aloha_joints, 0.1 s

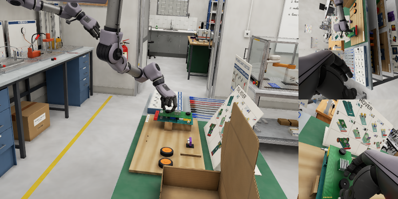R joints -8 -7 74 -47 -72 106, 325 -321 115, 0 0 -100, 1 -100 0, 29, tips 14 25 124, 22 68 125, 5 69 125, -11 41 64, -27 38 58. L joints -22 69 113 -80 41 68, 400 310 431, 65 0 -76, 14 98 11, 24, tips 15 -27 124, 22 -66 125, 5 -67 125, -11 -40 66, -27 -38 59. Torso joints 789. Base. Camera -817 -988 597, 78 54 -31, 58 -81 6
[-0.383, 1.212, 1.965, -1.402, 0.714, 1.181, 0.25, 0.015, -0.027, 0.124, 0.022, -0.066, 0.125, 0.005, -0.067, 0.125, -0.011, -0.040, 0.066, -0.027, -0.038, 0.059, -0.145, -0.119, 1.297, -0.815, -1.255, 1.851, 0.30, 0.014, 0.025, 0.124, 0.022, 0.068, 0.125, 0.005, 0.069, 0.125, -0.011, 0.041, 0.064, -0.027, 0.038, 0.058, 0.789, 0.000, 0.000, 0.000]

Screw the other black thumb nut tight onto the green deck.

[-0.384, 1.213, 1.966, -1.401, 0.712, 1.181, 0.26, 0.015, -0.027, 0.124, 0.022, -0.067, 0.125, 0.005, -0.067, 0.125, -0.011, -0.040, 0.066, -0.027, -0.037, 0.059, -0.157, -0.115, 1.289, -0.826, -1.204, 1.819, 0.30, 0.014, 0.025, 0.124, 0.022, 0.068, 0.125, 0.005, 0.069, 0.125, -0.012, 0.041, 0.065, -0.027, 0.037, 0.059, 0.789, 0.000, 0.000, 0.000]
